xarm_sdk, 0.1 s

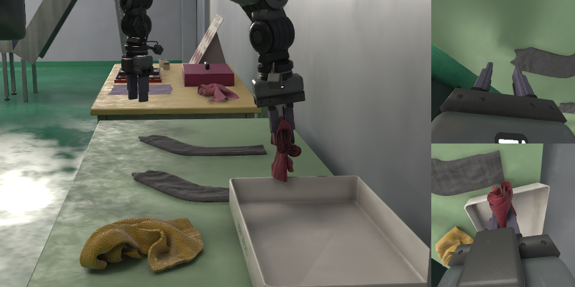R 545 -498 947, 13 -3 -99, 95 -26 14, 17. L 420 237 917, 0 0 -100, 35 -94 0, 44. Base. Camera -27 -1698 1260, 33 91 -24, 94 -34 0
right.set_servo_cartesian([545.4, -498.0, 946.7, 172.2, -0.2, 74.6])
right.set_gripper_position(153)
left.set_servo_cartesian([420.3, 236.6, 916.9, -179.9, 0.0, 20.5])
left.set_gripper_position(401)
base.move(0.0, 0.0, 0.0)

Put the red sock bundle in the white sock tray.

right.set_servo_cartesian([540.8, -534.6, 945.7, 172.0, 0.0, 74.3])
right.set_gripper_position(82)
left.set_servo_cartesian([420.5, 236.7, 917.0, -179.8, 0.0, 20.5])
